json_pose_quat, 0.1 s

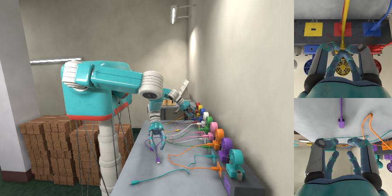R 353 -144 77, 19 -67 -71, 82 -28 49, 34, tips 0 -24 123, 24 0 123, 0 24 123, -24 0 123. L 558 320 108, 71 6 -71, -55 67 -50, 2, tips 0 12 120, 14 0 121, 0 -3 116, -5 0 116. Base. Camera 466 -827 465, -22 96 -19, 97 22 -5
{"right": {"position": [0.353, -0.144, 0.077], "rotation": [0.367, 0.795, 0.473, -0.096], "gripper": 0.034, "thumb": [0.000, -0.024, 0.123], "index": [0.024, 0.000, 0.123], "middle": [0.000, 0.024, 0.123], "ring": [-0.024, 0.000, 0.123]}, "left": {"position": [0.558, 0.320, 0.108], "rotation": [0.360, -0.386, 0.839, -0.131], "gripper": 0.002, "thumb": [0.000, 0.012, 0.120], "index": [0.014, 0.000, 0.121], "middle": [0.000, -0.003, 0.116], "ring": [-0.005, 0.000, 0.116]}, "base": [0.000, 0.000, 0.000]}

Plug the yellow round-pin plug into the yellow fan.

{"right": {"position": [0.352, -0.144, 0.077], "index": [0.025, 0.000, 0.124], "ring": [-0.025, 0.000, 0.123]}, "left": {"position": [0.567, 0.321, 0.108], "gripper": 0.000, "thumb": [0.000, -0.018, 0.093], "index": [-0.027, 0.000, 0.077], "middle": [0.000, 0.027, 0.082], "ring": [0.027, 0.000, 0.081]}}
